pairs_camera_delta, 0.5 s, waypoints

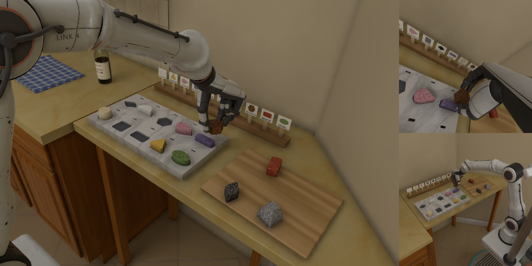R 48 -33 917, -4 81 58, 75 -36 55, 44, tips 21 33 177, 34 97 178, 9 99 177, -14 60 79, -31 59 72. Base. Camera 604, 4 -81 -58

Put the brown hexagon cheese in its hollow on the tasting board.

position x=-124 y=-47 z=+60 rotation rx=+0.6 ry=-6.2 rz=-3.9 grip=-15 thumb thumb_x=+1 thumb_y=+12 thumb_z=-2 index index_x=-1 index_y=-8 index_z=-2 middle middle_x=+0 middle_y=-4 middle_z=-1 ring ring_x=+0 ring_y=+0 ring_z=+0 little little_x=+1 little_y=+0 little_z=+0 | base forward=+0 left=+0 turn_left=+0.0
